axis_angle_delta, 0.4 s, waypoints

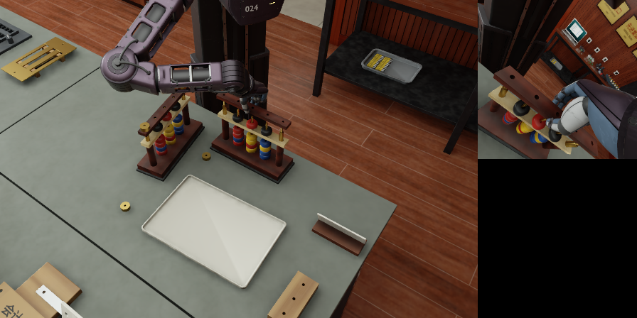R 258 -95 209, 2 1 -100, -50 86 0, 22, tips 12 22 104, 20 57 105, 6 57 105, -9 35 47, -18 35 43. Base. Camera 1113 -507 1061, -61 26 -75, 41 91 -1

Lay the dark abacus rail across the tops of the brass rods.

position: 0.0 -0.1 0.0; rotation: 0.29 -0.95 -0.11 0.3; gripper: 0.9; thumb: 0.3 2.8 -1.1; index: -0.2 -1.5 -0.5; middle: -0.1 -1.4 -0.6; ring: 0.0 0.0 0.0; little: 0.1 -0.1 0.1
base: 0.0 0.0 0.0
